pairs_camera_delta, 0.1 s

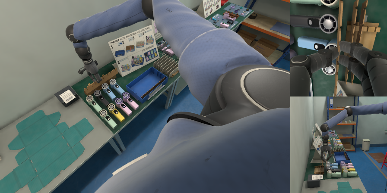R -348 -119 1000, 2 55 83, -71 -58 40, 0, tips 0 -10 176, 15 9 177, -15 9 177. Base. Camera 1717, 0 -55 -83

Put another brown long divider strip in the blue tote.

position x=+46 y=+38 z=-24 rotation rx=-0.1 ry=-0.4 rz=+0.3 thumb thumb_x=+0 thumb_y=+20 thumb_z=-11 index index_x=+0 index_y=-15 index_z=-7 middle middle_x=+0 middle_y=-15 middle_z=-7 | base forward=+0 left=+0 turn_left=+0.0
